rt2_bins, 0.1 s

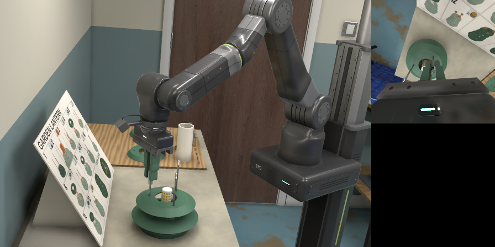R 675 39 964, -1 0 -100, 6 -100 0, 11. Base. Camera 1223 917 1478, -56 -76 -34, -82 56 9

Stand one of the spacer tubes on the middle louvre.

0 128 128 120 127 128 128 239 128 128 128
